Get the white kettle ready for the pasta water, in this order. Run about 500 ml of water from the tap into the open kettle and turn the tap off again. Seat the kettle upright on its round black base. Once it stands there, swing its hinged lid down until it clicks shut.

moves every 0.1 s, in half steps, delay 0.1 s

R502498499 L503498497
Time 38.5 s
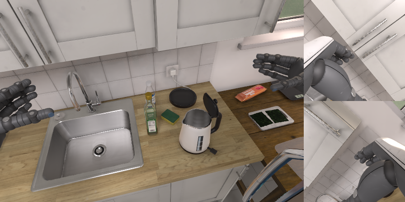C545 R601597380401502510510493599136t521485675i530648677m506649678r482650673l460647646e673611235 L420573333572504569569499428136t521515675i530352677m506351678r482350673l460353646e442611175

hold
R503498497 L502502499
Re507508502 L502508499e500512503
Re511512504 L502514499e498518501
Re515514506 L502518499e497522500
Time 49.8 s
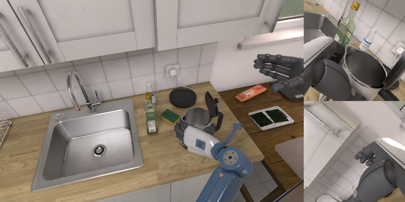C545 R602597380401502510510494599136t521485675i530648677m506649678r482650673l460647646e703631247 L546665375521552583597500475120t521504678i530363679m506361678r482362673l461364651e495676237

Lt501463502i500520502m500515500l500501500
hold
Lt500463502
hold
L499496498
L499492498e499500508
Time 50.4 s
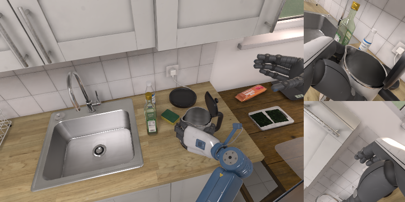C545 R602597380401502510510494599136t521485675i530648677m506649678r482650673l460647646e703631247 L546665375521552583597500475120t522504678i530364679m505362678r482364673l461365651e495676237

L499484498e502500512
L500476497e504498512
L499466496e507496512
L499462496e508496514
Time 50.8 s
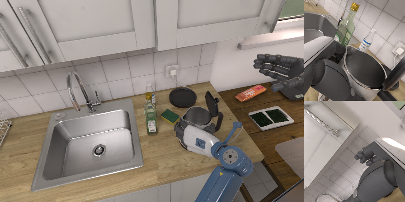C545 R602597380401502510510494599136t521485675i530648677m506649678r482650673l460647646e704631247 L546664376521552583597500475120t518505678i530365679m505362678r482363673l461365651e495676239

L499466496t506462502m501514500e507498512
L499476496
L499486496
hold
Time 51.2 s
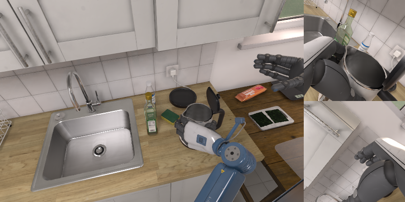C545 R602597380401502510510494599136t521485675i530648677m506649678r482650673l460647646e703631247 L546658376521552583597501475120t519505678i530365679m505362678r482364673l461365651e496676240

hold
hold
L492492491500498497500
L486490483502496496500t506463502i499519501
L469488468503492497500
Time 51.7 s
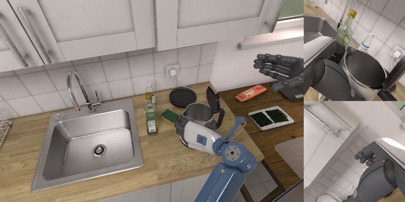C545 R602597380401502510510494599136t521485675i530648677m506649678r482650673l460647646e703631247 L545658375521552583597500475120t519505678i530365679m505362678r482364673l461365651e496676240

L451486455502490499500e479504471
L430488446500490497500e462504459
L415494443500490497500e450502448
L406498444502492499500e441500442
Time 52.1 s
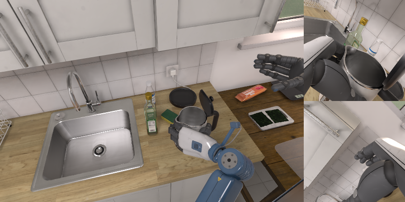C545 R602597380401502510510494599136t521485675i530648677m506649678r482650673l460647646e703631247 L536656367516551584598500481120t521505678i529366679m505363678r482364673l461365651e491677233

L405498449502494499500e435496442
L402498455502494499500e430490446
L401498464e427484448
L398496472e423480452
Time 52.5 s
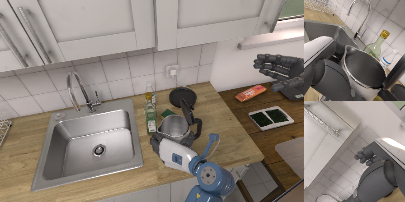C545 R602597380401502510510494599136t521485675i530648677m506649678r482650673l460647646e704631247 L515657357513551585599499486120t520505678i529366679m505363678r482364673l461365651e477676220

L394494477e421474456
L395494484e419470463
L393494491e417464467
L393492501503500500500e417460474
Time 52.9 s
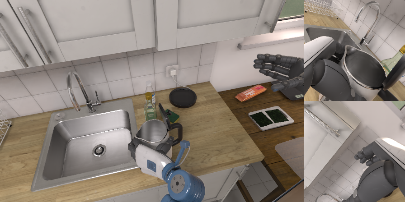C545 R602597380401502510510494599136t521485675i530648677m506649678r482650673l460647646e703631247 L493657353513551585599499486120t520505678i529366679m505363678r482364673l461365651e459670210

L394490509503502500500e418456478
L396492517502504499500e421456484
L397492522502504499500e426452491
L399496530502504499500e431452494
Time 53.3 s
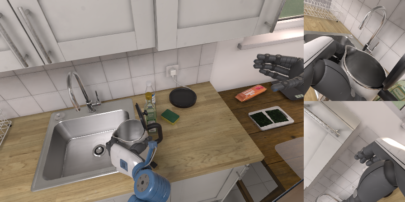C545 R602597380401502510510494599136t521485675i530648677m506649678r482650673l460647646e703631247 L470657355515550585599499483120t520505678i529366679m505363678r482364673l461365651e440660204

L401500536500506500500e436452500
L402506541500508500500e443456505
L404510544502508499500e449458510
L410518547502508499500e457462517
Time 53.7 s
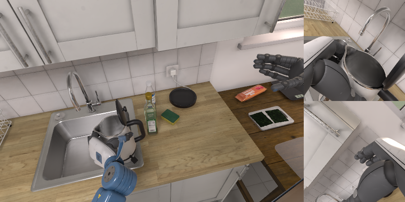C545 R602597380401502510510494599136t521485675i530648677m506649678r482650673l460647646e703631247 L449658364520550584597499478120t520505678i529366679m505363678r482364673l461365651e426650203

L412526550500508500500e465468520
L418538551500510500500e472476525
L422546550502510499500e479482528
L428558545502510499500e487488531
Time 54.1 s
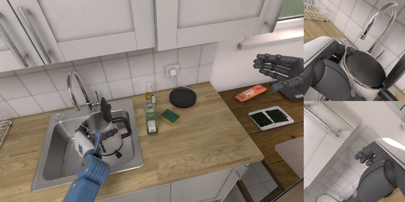C545 R602597380401502510510494599136t521485675i530648677m506649678r482650673l460647646e703631247 L430665375527550582595498470120t520505678i529366679m505363678r482364673l461365651e417642207

L433566541500510500500e492492535
L441576535500510500500e497500538
L447580530500510500500e501504540
L455586524500510500500e505508542
